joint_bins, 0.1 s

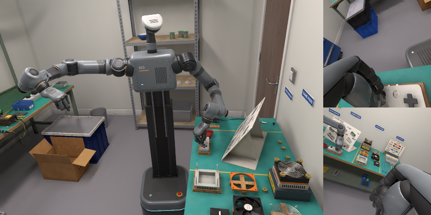R joints 45 95 -44 70 -39 89 108, 501 -418 434, -12 15 -98, 43 90 8, 0, tips 24 44 80, 24 48 124, 6 44 75, -13 40 67. L joints -29 37 6 116 -121 78 110, 298 279 70, -8 22 -97, -33 91 24, 9, tips 16 -31 123, 24 -56 125, 6 -57 124, -14 -43 57. Torso joints 768. Base. Camera 1527 119 910, -90 -5 -44, -2 100 -8

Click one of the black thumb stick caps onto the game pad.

128 128 128 128 128 128 128 0 128 128 128 128 128 128 128 128 128 128 128 128 128 128 128 127 128 128 128 0 128 128 128 128 128 128 128 128 128 128 128 128 128 128 128 128
